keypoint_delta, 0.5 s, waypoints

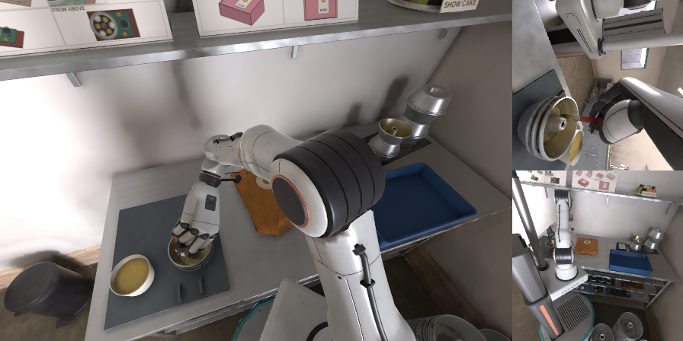R -212 607 229, -66 68 -32, 35 -9 -93, 7, tips 21 50 176, 33 79 178, 9 78 179, -15 61 79, -32 59 72. Base. Head 26 50. Camera 1645, 0 77 64, 100 0 0

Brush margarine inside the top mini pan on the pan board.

R530499510503500493498501506t502519494i498489496m500494497r500500499l501499500 B500500500
